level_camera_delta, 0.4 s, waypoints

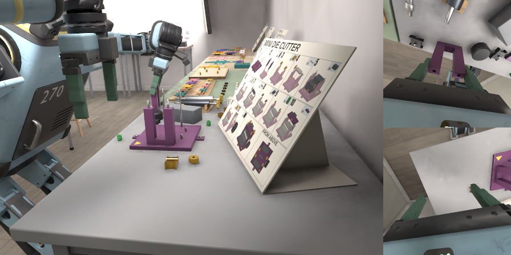R -176 125 523, 0 100 0, 17 0 98, 110. L -149 221 1097, -34 94 1, -5 0 -100, 76. Base. Camera 311, -1 33 94, 100 4 0

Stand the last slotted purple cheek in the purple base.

R500500500 L508418475500482500488
